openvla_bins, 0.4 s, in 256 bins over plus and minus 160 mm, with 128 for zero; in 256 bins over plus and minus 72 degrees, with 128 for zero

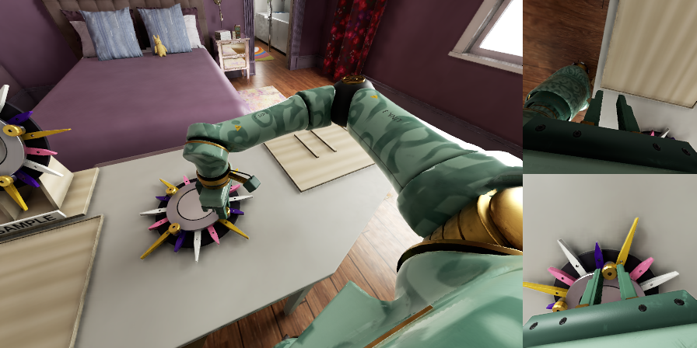R -98 94 493, 0 69 72, -7 72 -69, 25. L -382 234 197, 1 70 71, -37 -66 65, 24. Base. Head -37 46. Camera 468, 0 -69 -72

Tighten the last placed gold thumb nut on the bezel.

128 128 128 128 149 150 35 128 128 128 128 128 128 56 128 128 128 128 128
